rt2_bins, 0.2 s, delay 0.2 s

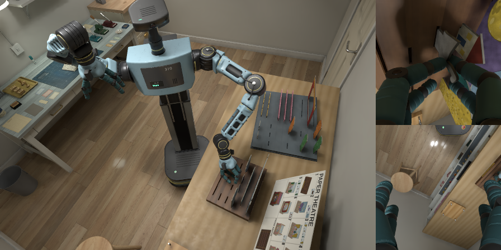R 367 -185 630, 0 0 -100, 0 100 0, 112, tips 19 -66 131, 19 66 131, -19 66 131, -19 -66 131. L 547 273 74, 52 17 -84, 36 84 40, 0, tips 19 17 132, 19 2 125, -19 -10 131, -19 23 131. Base. Camera 998 146 1162, -61 -5 -79, 8 99 -13

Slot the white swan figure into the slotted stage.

0 128 128 128 128 128 128 0 128 128 128 128 128 128 128 128 128 128 128 128 128 128 124 128 128 128 255 128 128 128 128 128 128 128 128 128 128 128 128 128 128 128
